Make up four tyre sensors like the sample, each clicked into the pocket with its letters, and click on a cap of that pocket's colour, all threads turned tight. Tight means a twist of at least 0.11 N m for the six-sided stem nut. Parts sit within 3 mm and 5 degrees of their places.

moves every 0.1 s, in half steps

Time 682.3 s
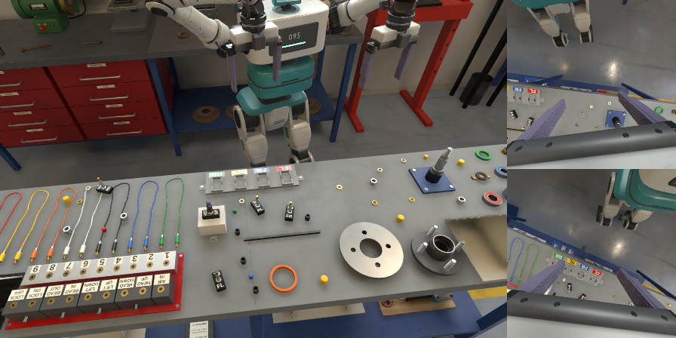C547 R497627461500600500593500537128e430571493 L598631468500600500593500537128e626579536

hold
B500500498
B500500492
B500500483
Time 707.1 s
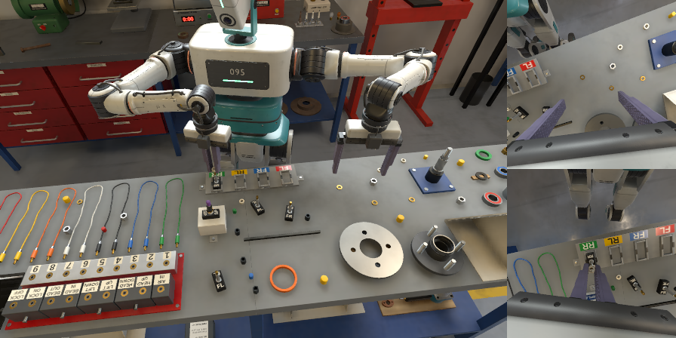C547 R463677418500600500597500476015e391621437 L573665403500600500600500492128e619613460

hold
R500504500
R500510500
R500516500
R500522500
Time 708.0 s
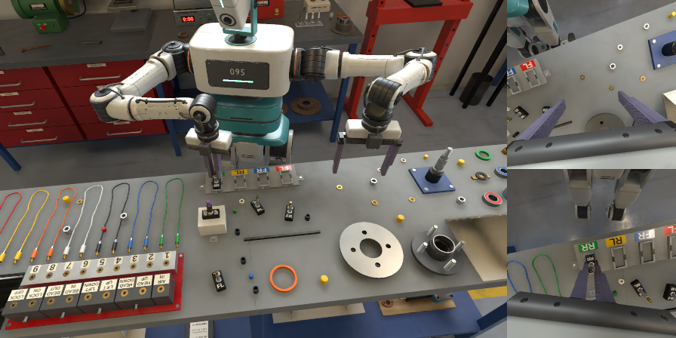C547 R463684418500600500597500476015e390625437 L573665403500600500600500492128e619613460

R501534498
R500526500
R500514500
hold
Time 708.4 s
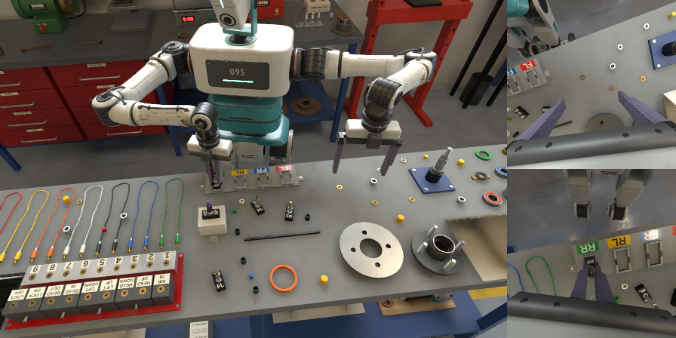C547 R463691418500600500597500476015e390628437 L573665403500600500600500492128e619613460

hold
R501502498500500500511
hold
hold
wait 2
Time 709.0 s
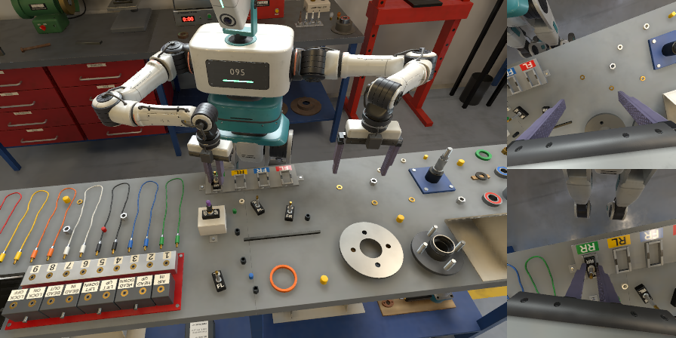C547 R463691418500600500597500476026e390628437 L573665403500600500600500492128e619613460

hold
R500486500500500500504
R500462500500502500500
R492436501500506500504
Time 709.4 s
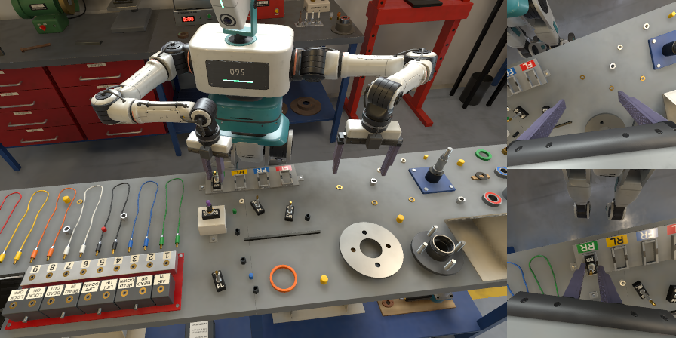C547 R463686418500600500597500475034e390627437 L573665403500600500600500492128e619613460

R476418498500510500500e481452511
R449428493500512500500
R418462487500512500500
R398494487502512501500
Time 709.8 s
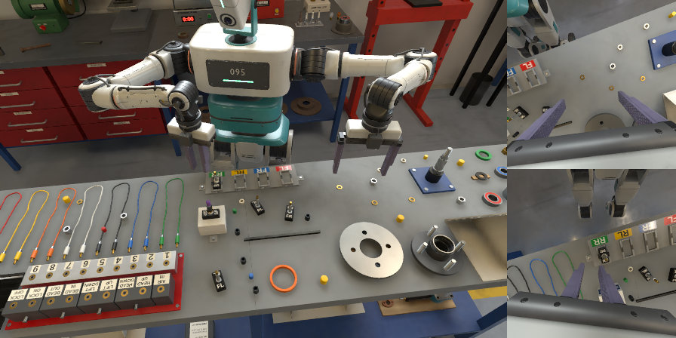C547 R449673416500600499594500466034e382619442 L573665403500600500600500492128e619613460

R393508486502512501500
R393512486502512501500
R393512486500514500500
R392512485500514500500
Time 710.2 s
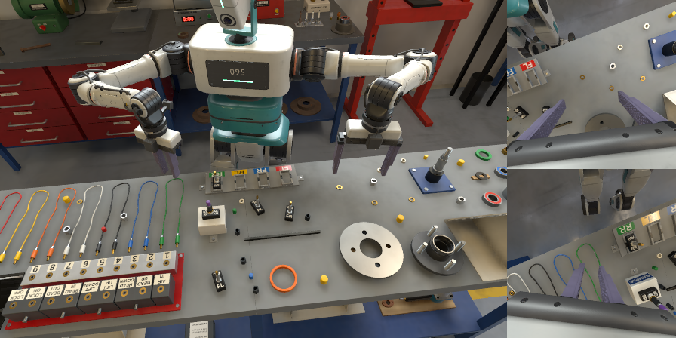C547 R425676413501600500590499457034e367622456 L573665403500600500600500492128e619613460

R392512485499512502500
R394512484500512503500e464500558
R394510484502512501500
R394510484500512500500
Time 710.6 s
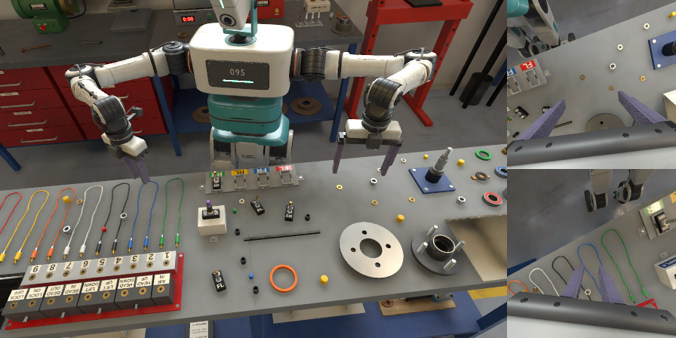C547 R402678410501600500586499449034e359623469 L573665403500600500600500492128e619613460

R393512486499514502500
R393512486499514502500
R393512486500512503500
R393512486500512503500
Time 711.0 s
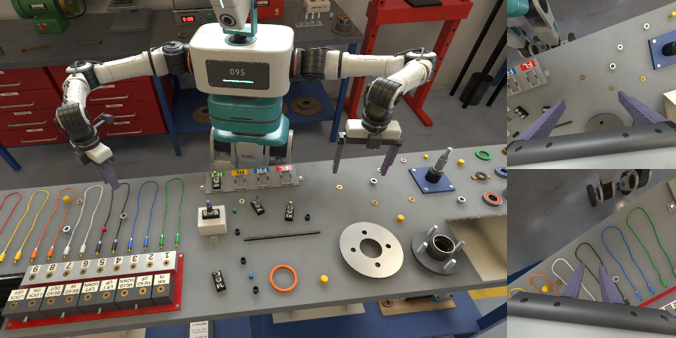C547 R381681408501600500581500442034e355625477 L573665403500600500600500492128e619613460

R394510484499512502500
R394512484499514502500e495496509
R394516484499514502500e500498500
R409526486499512502500e501502496
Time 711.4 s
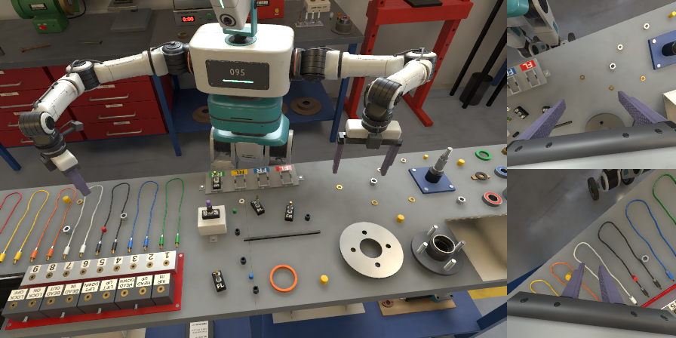C547 R355684404501600500574499433034e354625479 L573665403500600500600500492128e619613460

R436542490499508502500
R465542492499504502500
R487526497
R498510499
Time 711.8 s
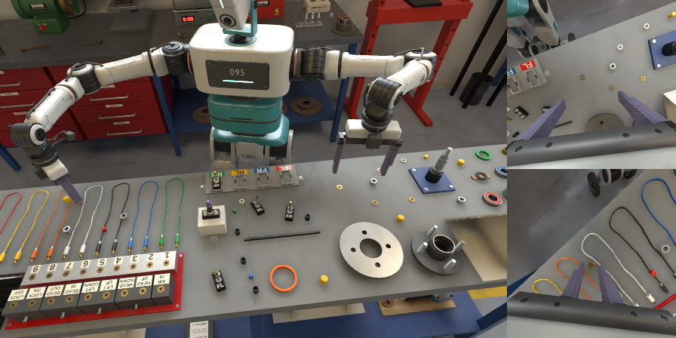C547 R348691403501600500572499431034e355627478 L573665403500600500600500492128e619613460

hold
hold
hold
R500502500500512500500
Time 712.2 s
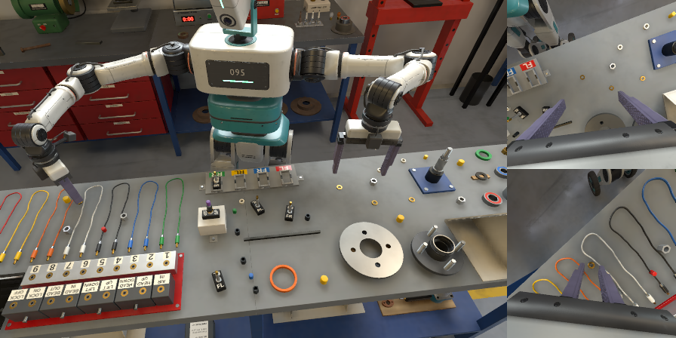C547 R348692403500600500572500431034e355627478 L573665403500600500600500492128e619613460

R500504500500522500500
R500506500500528500500
R501508498500532500497
R501508498500534500500
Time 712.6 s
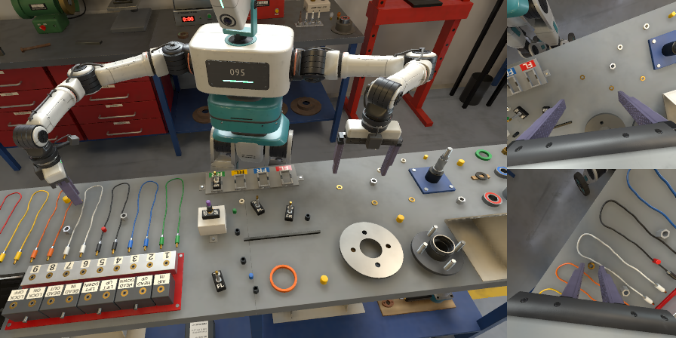C547 R348693403500600500554500416034e355627478 L573665403500600500600500492128e619613460

R500506500500532500500
R500506500500532500500
R500506500500532500500
R500508500500530500500
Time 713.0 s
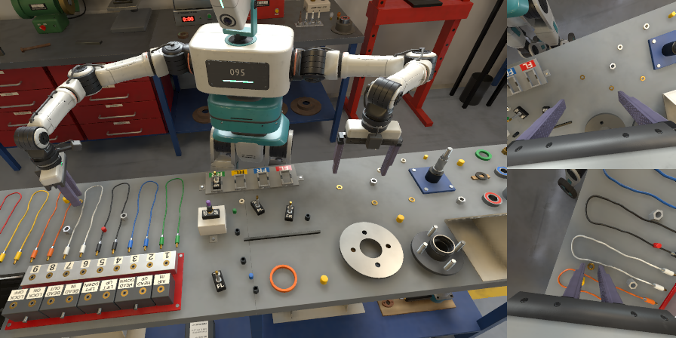C547 R348694403500600500534500406031e355628478 L573665403500600500600500492128e619613460

R502510501500524500500
R502514501500514500500
R500518500500506500500
hold
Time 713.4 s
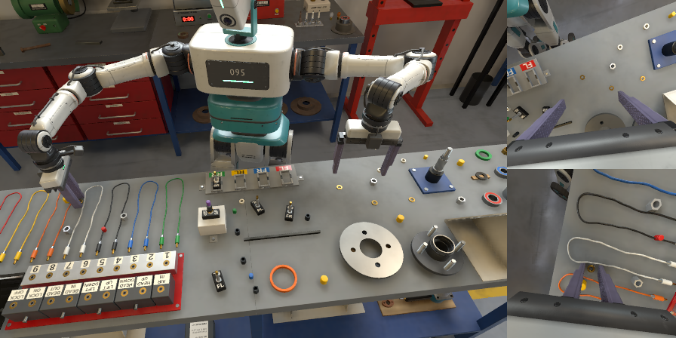C547 R348698403500600500522500402031e355629478 L573665403500600500600500492128e619613460

R500504500
R500500500500500500500
R500500500500500500469
hold
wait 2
